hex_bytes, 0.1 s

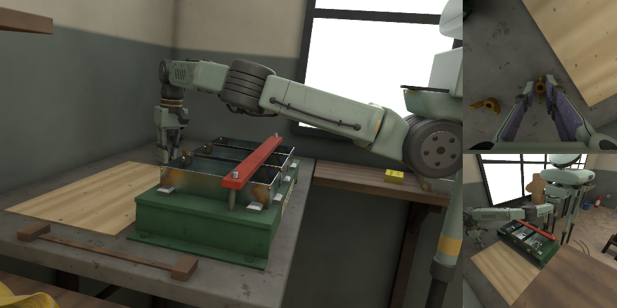R -162 269 1048, -1 100 0, -79 0 -62, 19. Base. Camera 289, 2 23 97, 100 -9 0

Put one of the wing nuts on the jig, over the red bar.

7FF801767800800800ED3800800800
